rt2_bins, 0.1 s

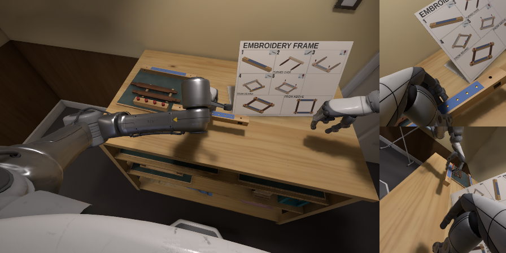R 575 -355 110, 0 0 -100, 16 99 0, 17, tips 15 28 134, 16 73 135, 7 48 80, -11 43 71. L 573 36 94, 2 -10 -99, -100 3 -2, 24, tips 15 -30 134, 24 -71 136, 6 -71 135, -11 -70 132. Base. Head 13 55. Camera 126 15 632, 56 13 -82, 23 -97 0

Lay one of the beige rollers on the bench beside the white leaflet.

0 128 128 128 128 128 128 213 128 128 128 128 128 128 128 128 128 128 128 128 121 110 128 128 128 128 231 128 128 128 128 128 128 128 128 128 128 128 128 128 128 128 128 128
